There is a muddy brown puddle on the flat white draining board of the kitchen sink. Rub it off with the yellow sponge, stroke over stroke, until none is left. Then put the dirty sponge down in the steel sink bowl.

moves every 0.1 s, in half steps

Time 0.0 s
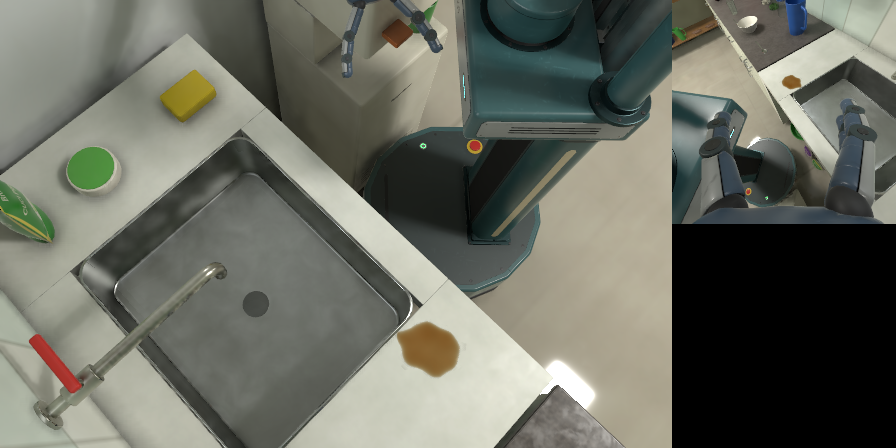C571 R514667369529552419404511473106t500437622i510562623m490562623e540600429

hold
R494504497504502499500
R483512492508508497500
R462528483517518494500
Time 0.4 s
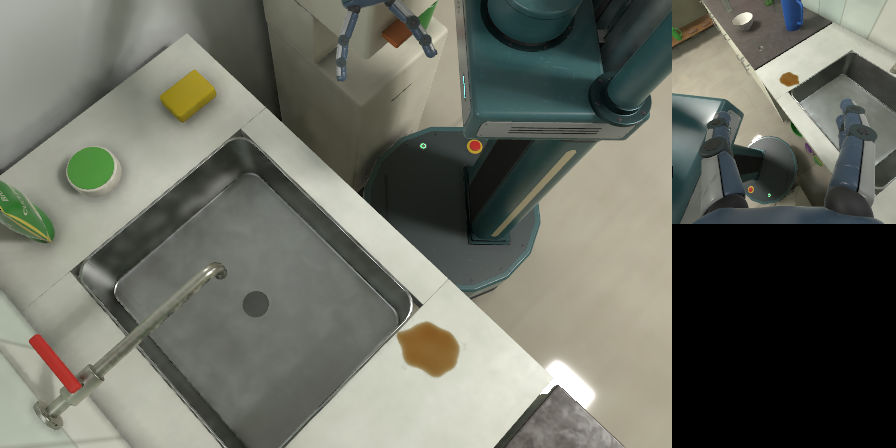C571 R511669368526555421403514478106t500437622i510562623m490562623e538601428

R439546474527532492500
R421558473534544490500
R410564476536552489500
R407562483534558490500
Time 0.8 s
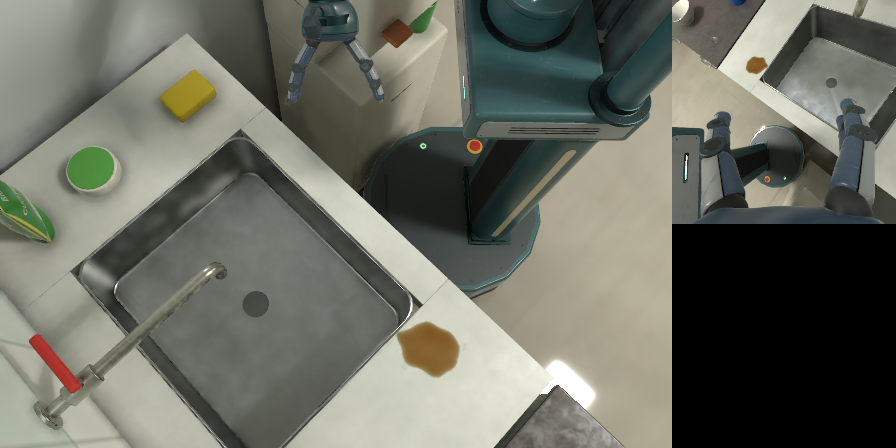C571 R493683362507572431404523515106t500436622i510562623m490562623e529603421

R408560494531560492500
R413558502529562494500
R414556508527564496500
R419552517524564499500
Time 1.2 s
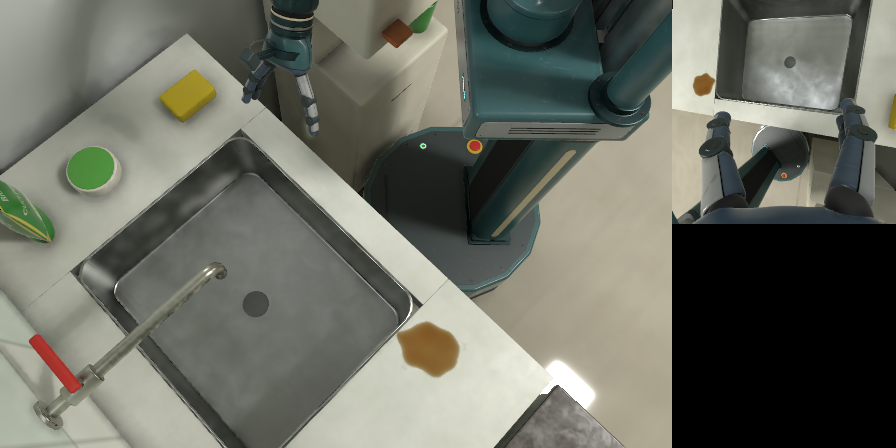C571 R473696363483585451423520561106t500436622i510562623m490562623e519606412

R422550524522566501500
R425548530520566505500
R427544534519566507500
R432542539519566509500
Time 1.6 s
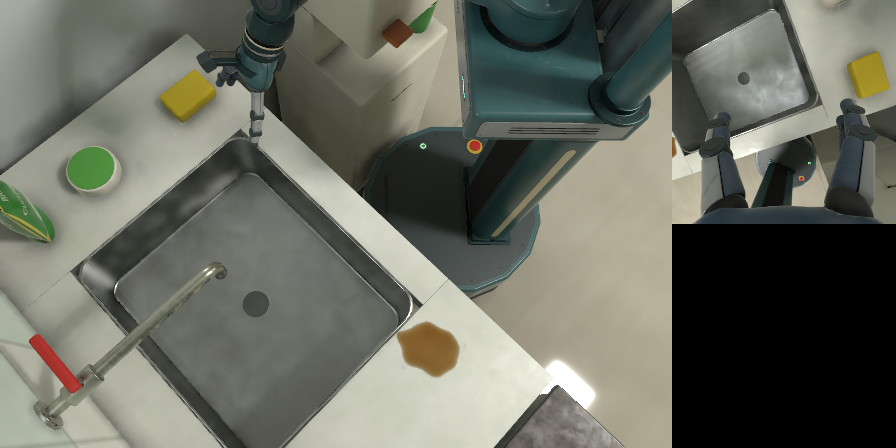C571 R456707370463590477461508592106t500436622i510562623m490562623e508608401

R438542542519566511500
R445542549518566515500
R448542554518566519500
R450542558515564522500
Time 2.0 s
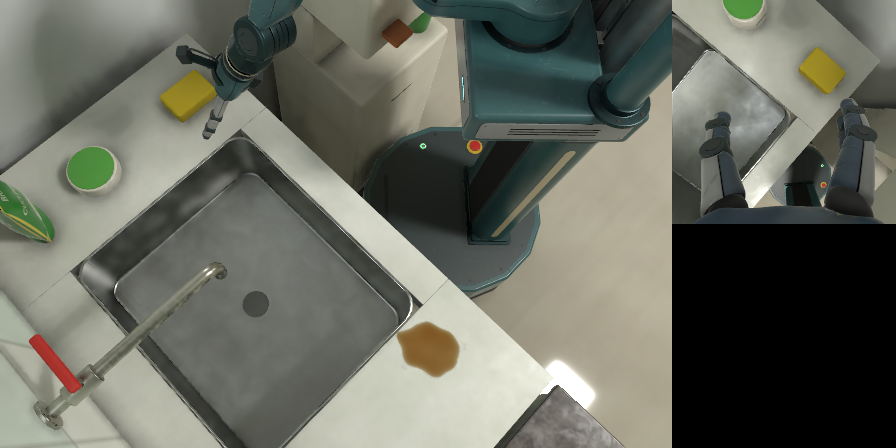C571 R442716381450586509509494599106t500436622i510562623m490562623e497615388

R452544558515562526500
R456546555516560530500
R460550553516558532500
R467552546512552534500
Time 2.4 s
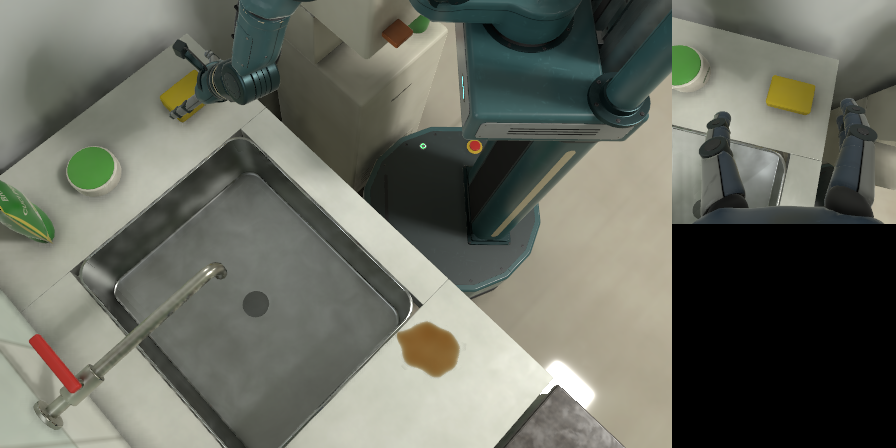C571 R432727393444572542552492585106t500436622i510562623m490562623e487631380

R475550539509542536500
R482540528508530529500
R492526517505518519500
R499512508503508510500
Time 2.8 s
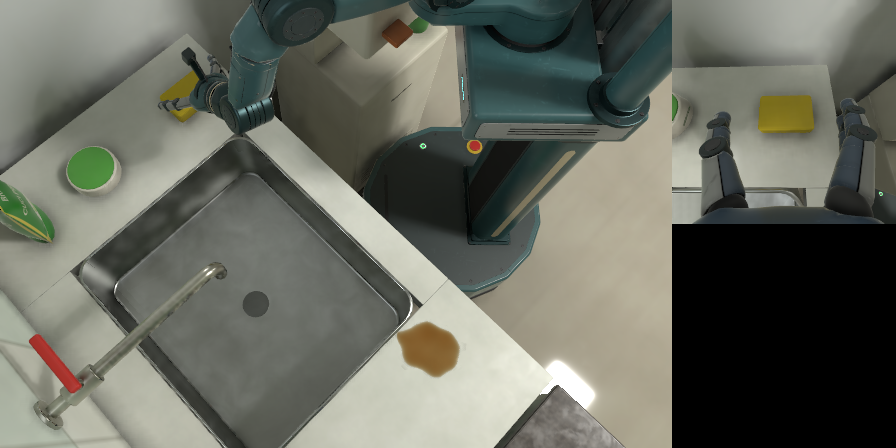C571 R428734398442559555568499573106t500436622i510562623m490562623e482647376

hold
hold
hold
hold
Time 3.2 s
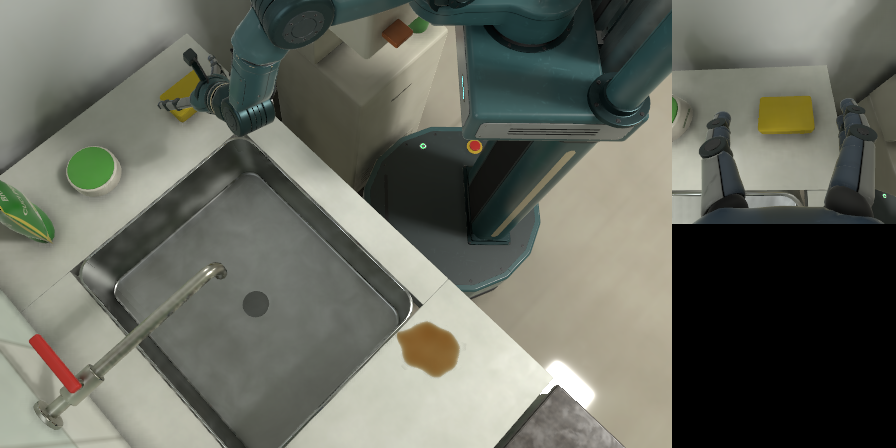C571 R428734398441558556569500572106t500436622i510562623m490562623e482648376

R503500505
R503498505
hold
R502498502
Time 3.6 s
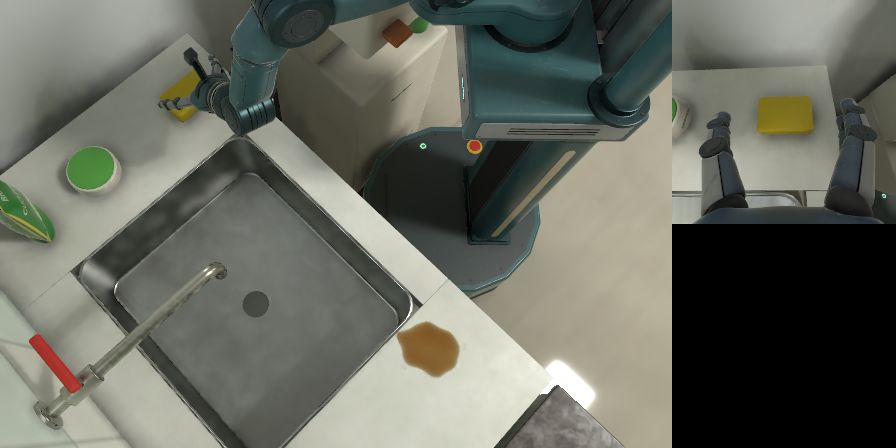C571 R429734398441558556569500572106t500436622i510562623m490562623e482648376

hold
hold
R499502504
R497510508500502502500
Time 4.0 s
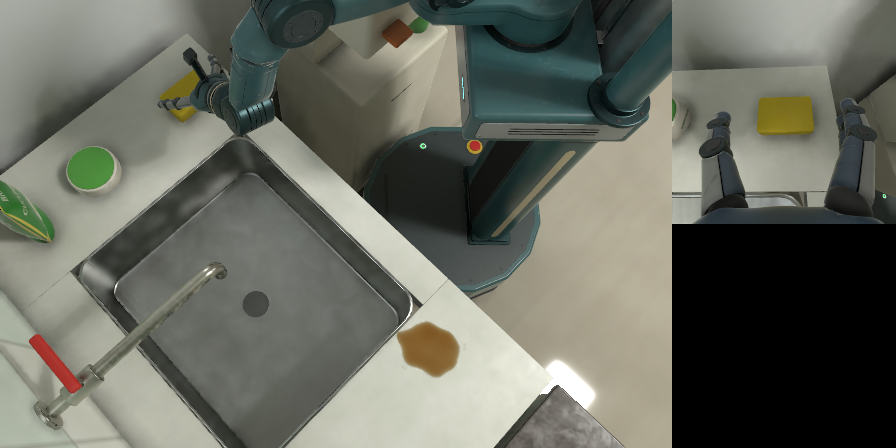C571 R428735399441558556569500572106t500436622i510562623m490562623e481648376

R492524513
R483536518
R481548520
R483556518
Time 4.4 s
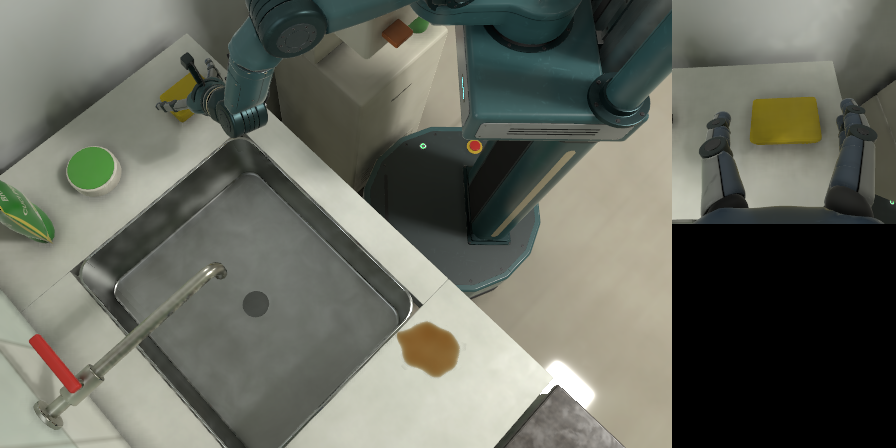C571 R424744402442558557570500572106t500436622i510562623m490562623e480657379

R490552511
R497542508
R499530504
R501522504
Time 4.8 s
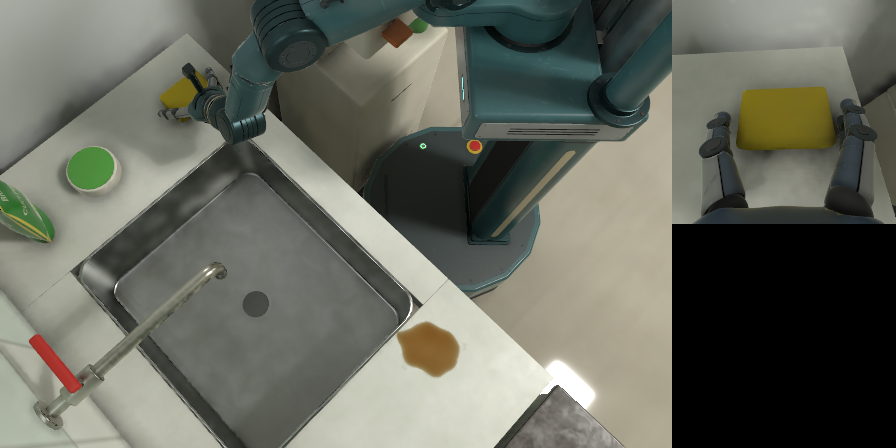C571 R423753403442558557570500572106t500436622i510562623m490562623e480668380

R502514502
hold
hold
Rt500501500i500499500m500499500
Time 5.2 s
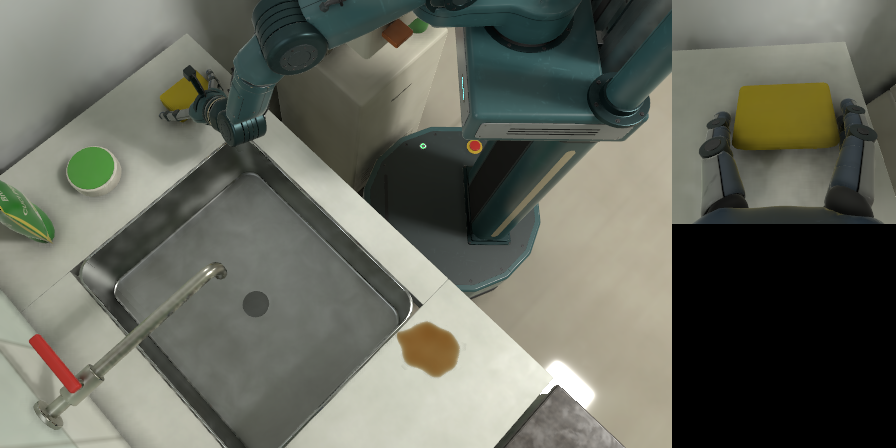C571 R423755403441558557570500572106t500436622i510562623m490562623e480670380

Rt500509500i500491500m500491500
Rt500512500i500488500m500488500
Rt500511500i500489500m500489500
Rt500508499i500490499m500490499
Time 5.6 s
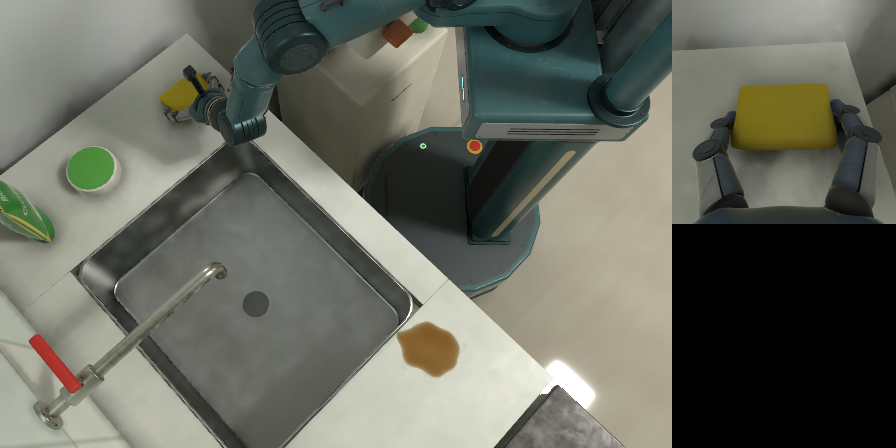C571 R423755403441558557570500572089t500447622i510551623m490551623e480670380

Rt500508500i500496500m500496500
Rt500508500i500496500m500495500
Rt500504500i500499500m500499500
Rt500500501i500495500m500495500
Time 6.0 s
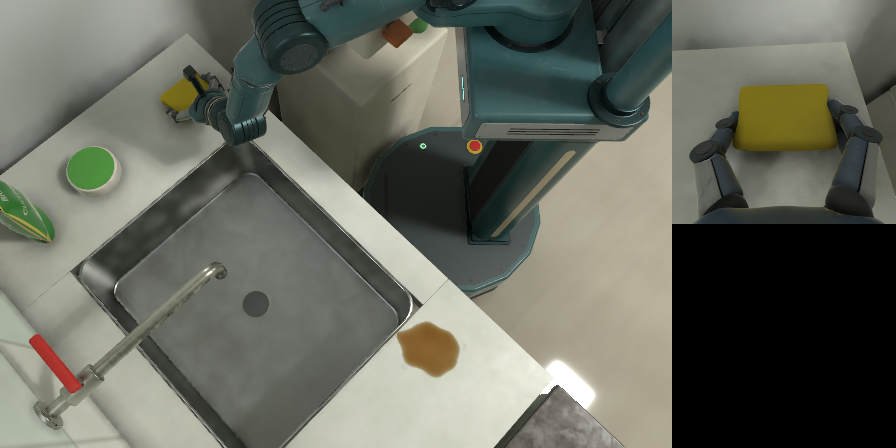C571 R423755403441558557570500572083t500451622i510548623m490549623e480670380

Rt500505502i500491501m500491501
Rt500509502i500489501m500488501
Rt500510501i500490501
Rt500509500m500491500
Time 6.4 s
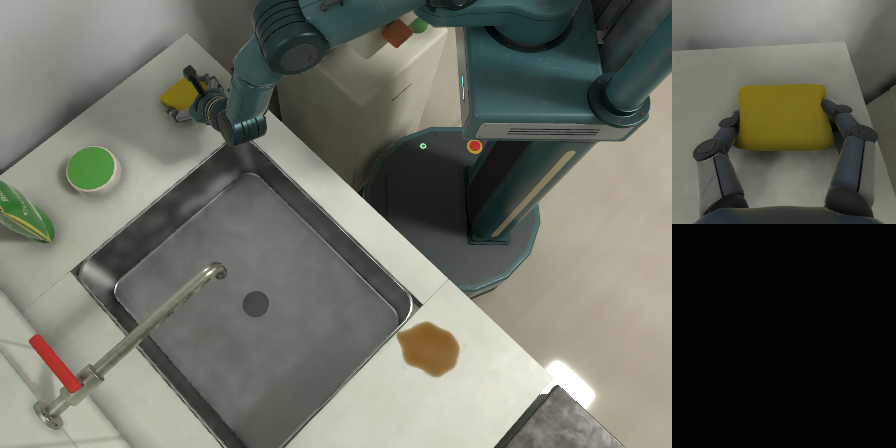C571 R423755403441558557570500572074t500453623i510542624m490543624e480670380

Rt500508500i500492500m500492500
Rt500508500m500492500
Rt500509500i500492500m500492500
R504490501t500508500
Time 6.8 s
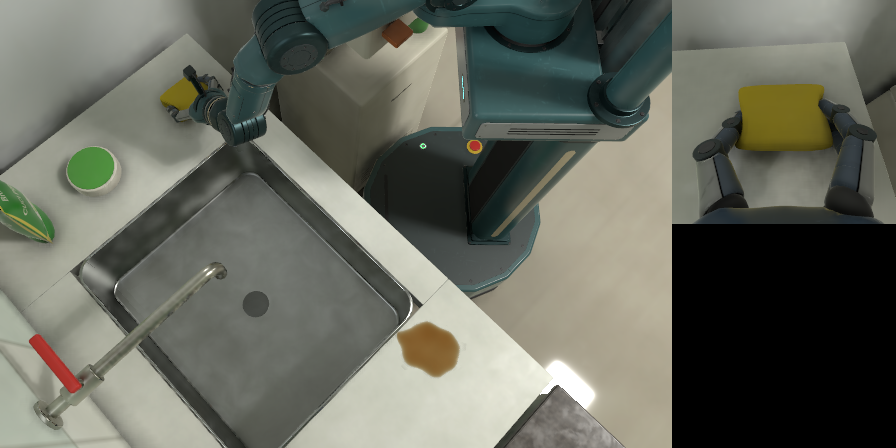C571 R423754403441558557570500572069t500456623i510539624m490540623e480670380

R504474501t500505500i500494500m500494500
R514450490500498498500t500504500
R528426474498494498500t500503500i500497500m500495500
R549416452498492500500t500503500m500496500
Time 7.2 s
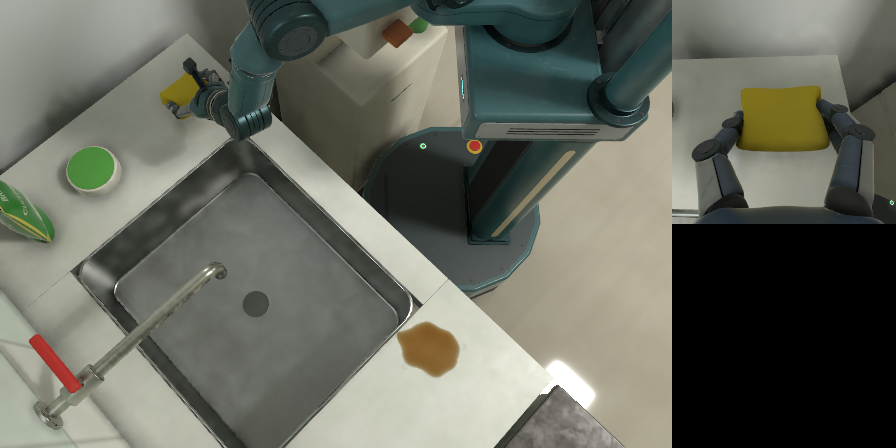C571 R427742399440559554567500574070t500455622i510538624m490540623e480658378

R569420435498492498500t500503500
R584434421498490498500t500503500i500498500m500497500
R592448416498490498500t500503500
R596460414499486496500t500503500
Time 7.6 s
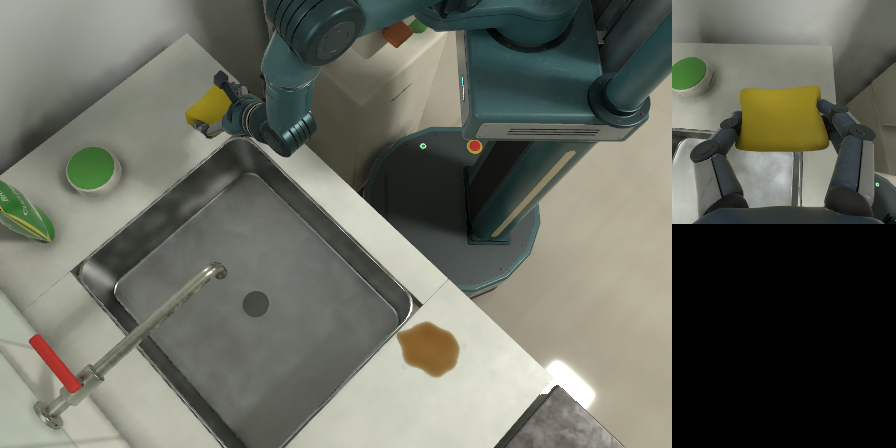C571 R445729381436561548560501580072t500453622i510539624m490541623e490640364

R598468415501482496500i500498499
R600476415500478498500
R604482415498474498500
R606488416498470498500i500498500
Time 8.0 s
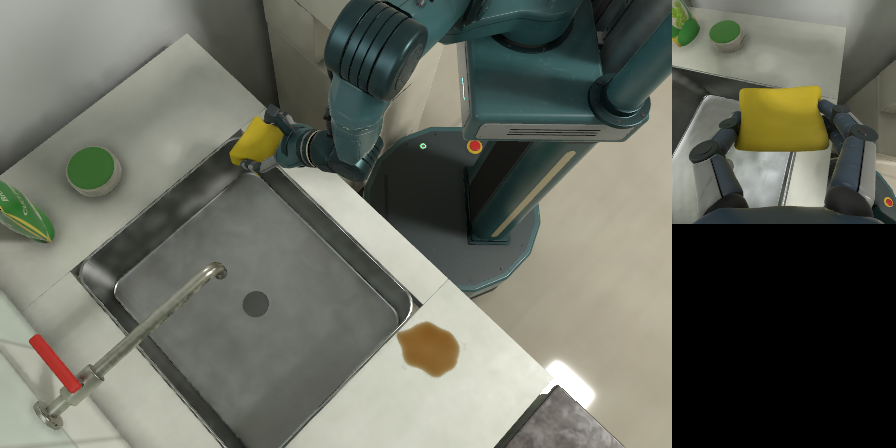C571 R467724362430562534544500590073t500453622i510539623m490541623e507632348

R606494416500464498500
R608498418500460498500
R608502420500454498500
R608506422500450500500e621508460
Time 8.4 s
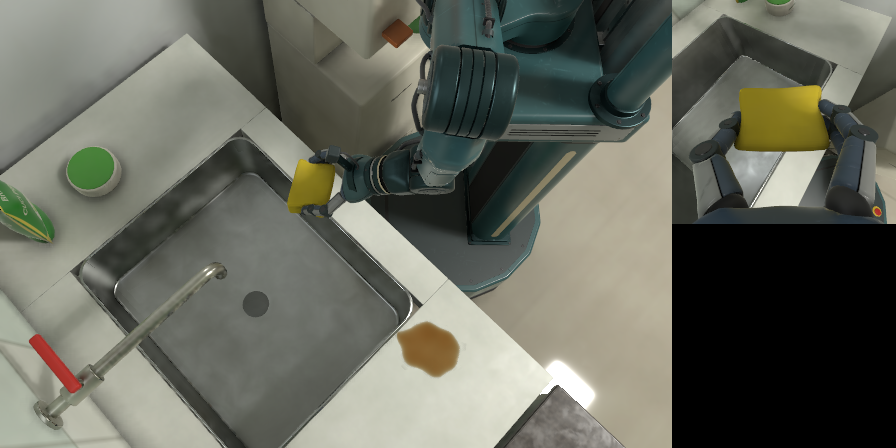C571 R491724343423563510513500599073t500453622i510540623m490541623e531631335

R607510424500448500500e621516472
R609514426500446500500
R609518428500444500500m500497500
R606524430500444500500
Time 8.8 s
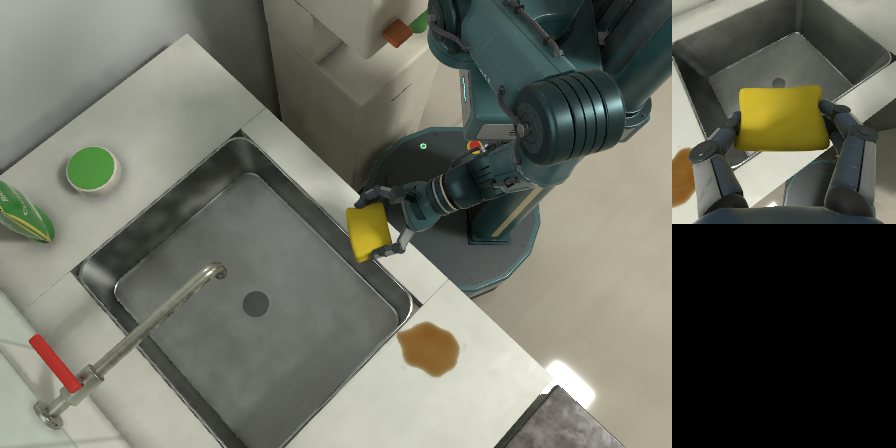C571 R515728326425562478471500596073t500453622i510540623m490541623e558635330

R606528430500444500500
R606534432498446500500
R604540435498450500500
R594550444500458500500
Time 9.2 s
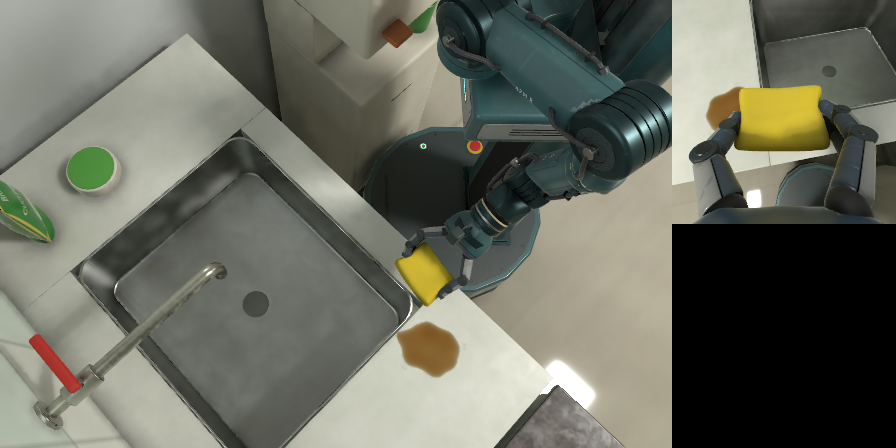C571 R538736310439561450437500578073t500453622i510540623m490541623e577643331

R581556453500468500500
R555552467498482500500
R528542484
R508524497500498498500
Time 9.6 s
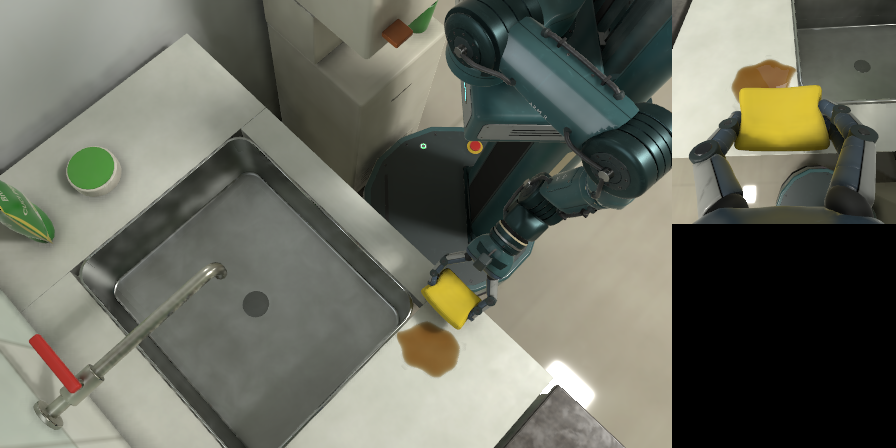C571 R549747304444561443428500570073t500453622i510540623m490541623e585655331

R502508502
hold
hold
hold
